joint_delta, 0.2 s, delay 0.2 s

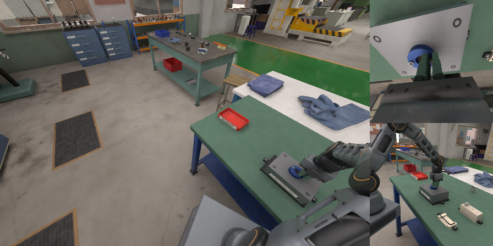R joints 25 25 107 0 48 2, 460 -186 103, 0 0 -100, -46 -89 0, 9. Torso joints 507. Base. Camera 10 203 684, 60 32 -73, 47 -88 0

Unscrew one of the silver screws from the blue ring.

R500499502500500500515
